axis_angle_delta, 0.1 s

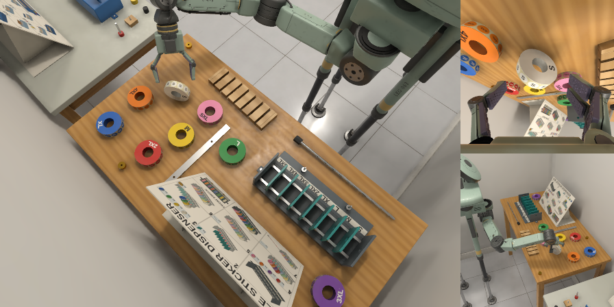R 641 -435 100, 40 39 -83, -82 55 -13, 106. Base. Camera 896 109 904, -22 -26 -94, -70 72 -3

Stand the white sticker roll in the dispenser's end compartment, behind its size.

position: 0.3 0.3 0.7; rotation: -0.50 0.13 0.85 18.1
